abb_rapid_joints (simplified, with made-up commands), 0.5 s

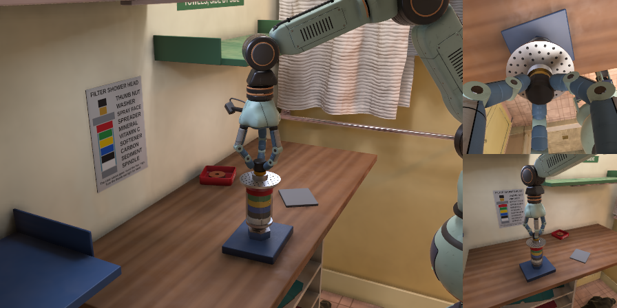R joints -32 18 87 -5 67 166, 431 261 217, 0 0 -100, -68 -73 0, 26, tips 0 -21 146, 18 10 146, -19 10 146. Torso joints 229. Base. Camera 8 1182 599, 45 -83 -34, -88 -47 -1
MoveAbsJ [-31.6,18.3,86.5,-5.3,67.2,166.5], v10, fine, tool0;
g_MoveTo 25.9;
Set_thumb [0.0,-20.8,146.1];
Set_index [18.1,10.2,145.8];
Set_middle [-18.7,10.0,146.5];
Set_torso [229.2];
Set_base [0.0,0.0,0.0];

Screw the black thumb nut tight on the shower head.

MoveAbsJ [-31.7,18.2,86.5,-5.3,67.3,144.8], v10, fine, tool0;
g_MoveTo 44.0;
Set_thumb [0.0,-30.2,146.4];
Set_index [25.8,15.2,146.4];
Set_middle [-26.6,14.9,146.6];
Set_base [0.1,0.0,0.0];
